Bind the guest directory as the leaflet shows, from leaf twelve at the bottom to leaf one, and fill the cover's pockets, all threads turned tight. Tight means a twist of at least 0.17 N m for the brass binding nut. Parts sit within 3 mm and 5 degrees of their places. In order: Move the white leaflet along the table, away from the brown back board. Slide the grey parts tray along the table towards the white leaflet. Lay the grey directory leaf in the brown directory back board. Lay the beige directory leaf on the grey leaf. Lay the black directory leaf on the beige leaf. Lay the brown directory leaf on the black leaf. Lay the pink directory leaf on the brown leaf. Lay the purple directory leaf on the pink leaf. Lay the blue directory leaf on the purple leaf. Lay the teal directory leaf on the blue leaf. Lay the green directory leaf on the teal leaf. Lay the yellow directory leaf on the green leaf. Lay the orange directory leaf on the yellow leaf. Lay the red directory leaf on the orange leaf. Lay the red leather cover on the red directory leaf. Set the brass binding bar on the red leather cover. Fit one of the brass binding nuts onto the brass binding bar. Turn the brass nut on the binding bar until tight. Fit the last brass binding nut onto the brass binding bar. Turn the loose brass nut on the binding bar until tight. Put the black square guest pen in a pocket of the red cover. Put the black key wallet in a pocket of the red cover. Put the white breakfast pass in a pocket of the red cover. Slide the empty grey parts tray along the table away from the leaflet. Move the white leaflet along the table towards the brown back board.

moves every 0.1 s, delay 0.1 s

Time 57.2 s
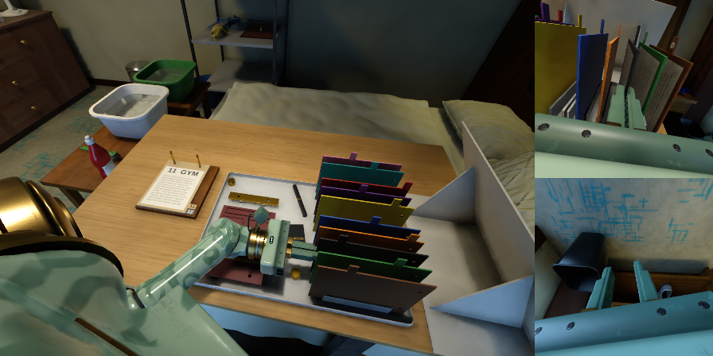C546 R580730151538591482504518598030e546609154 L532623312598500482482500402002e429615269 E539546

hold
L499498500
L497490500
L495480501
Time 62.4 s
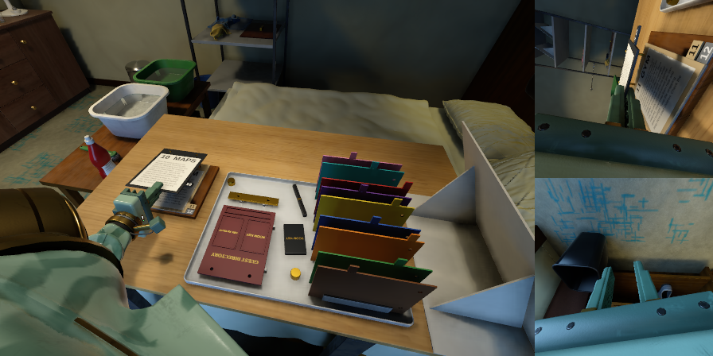C546 R580730151538591482504518598030e546609153 L429623361519516597497599485002e423605236 E539546

hold
hold
hold
L500499500
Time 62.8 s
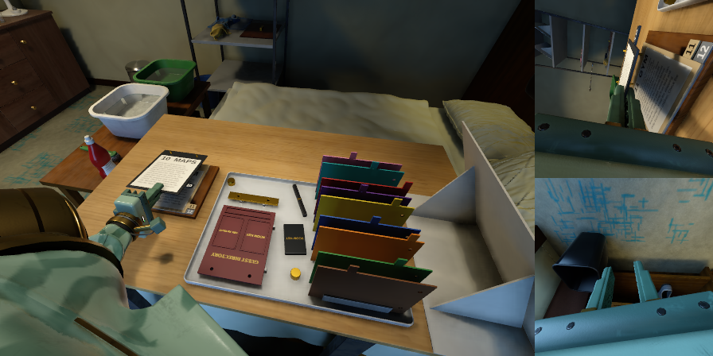C546 R580730151538591482504518598030e546609153 L428623361519516597497599484002e423605236 E539546

L500498500
hold
hold
L501499500501500500500
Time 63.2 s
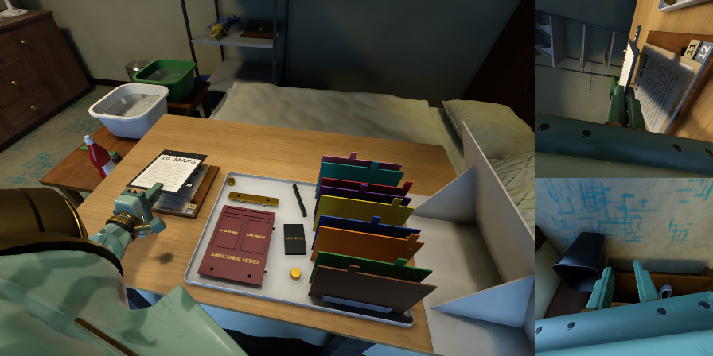C546 R580730151538591482504518598030e546609153 L428623361519516597497599484002e423605236 E539546

hold
L500501500
L500509500
L500517500
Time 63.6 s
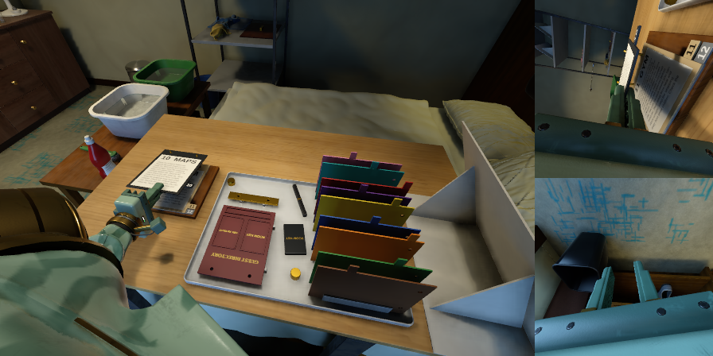C546 R580730151538591482504518598030e546609153 L429624361519515597497599485002e423605236 E539546

L500521500
L500520500500500500513
L501513500
L500505500
